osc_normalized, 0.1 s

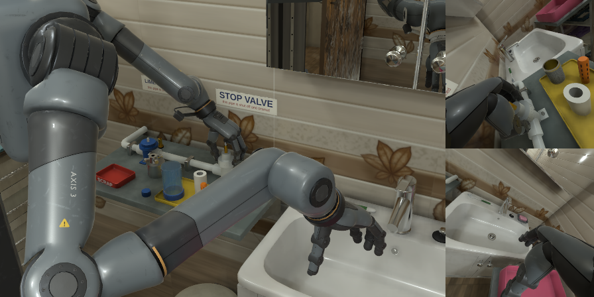R 389 -425 216, 1 1 -100, 100 0 1, 96, tips 17 -13 122, 29 106 123, 6 107 125, -18 107 121. L 569 185 70, 1 1 -100, -55 84 0, 38, tips 16 -20 123, 26 -75 125, 6 -74 124, -13 -41 58. Base. Camera -158 -917 819, 48 74 -48, 82 -57 -5

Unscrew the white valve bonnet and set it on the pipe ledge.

[0.000, 0.000, 0.000, 0.000, 0.000, 0.000, -1.00, 0.000, 0.000, 0.000, 0.000, 0.000, 0.000, 0.000, 0.000, 0.000, 0.000, 0.000, 0.000, -0.006, -0.006, 0.000, 0.000, -0.001, 0.076, 0.52, 0.001, 0.006, 0.003, 0.000, 0.000, 0.000, 0.000, 0.000, 0.000, 0.000, 0.000, 0.000, 0.000, 0.000, 0.000]
